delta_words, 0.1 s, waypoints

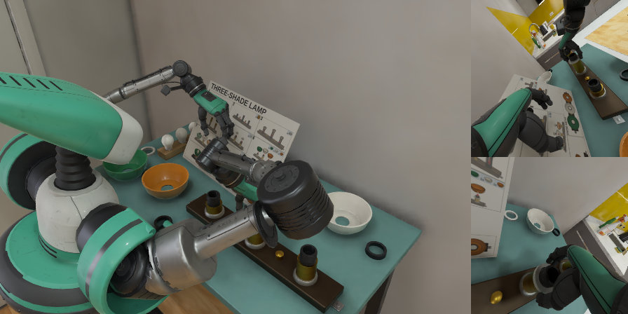R 45 696 742, 0 100 -1, 100 0 1, 61, tips 15 8 124, 24 84 125, 6 84 125, -10 43 56, -22 42 51. L -69 628 1032, 12 99 -8, -81 15 57, 65, tips 15 -7 124, 24 -86 125, 6 -86 125, -10 -40 66, -22 -39 59. Base. Camera 823, -1 57 82, 100 1 0

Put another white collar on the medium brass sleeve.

R left 1 up 1 near 1 tipaway 0 open 11t500495500i500506500m500506500r500498507l501498506 L near 1 tipaway 0t500500500i500501500m500501500r500500500l501500500 B500500500
